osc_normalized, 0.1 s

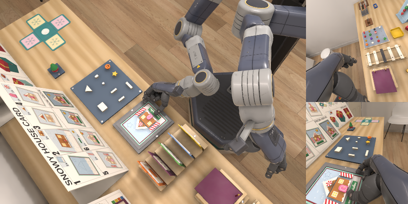R 537 -162 35, 64 -5 -77, -8 -100 0, 29, tips 15 16 124, 15 77 125, 6 44 74, -10 40 66, -21 39 60. L 555 195 276, 19 -12 -98, 20 -97 16, 96, tips 15 12 123, 21 -106 124, 4 -106 125, -13 -107 122, -28 -104 102. Camera 812 142 922, -30 -32 -90, -68 73 -3

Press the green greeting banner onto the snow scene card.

[-0.001, -0.028, 0.029, 0.000, 0.000, 0.000, 0.38, 0.000, 0.000, 0.000, 0.000, 0.000, 0.000, 0.000, 0.000, 0.000, 0.000, 0.000, 0.000, 0.000, 0.000, 0.000, 0.000, 0.000, 0.000, 0.000, 0.000, 0.000, -1.00, 0.000, 0.000, 0.000, 0.000, 0.000, 0.000, 0.000, 0.000, 0.000, 0.000, 0.000, 0.000, 0.000, 0.000, 0.000]
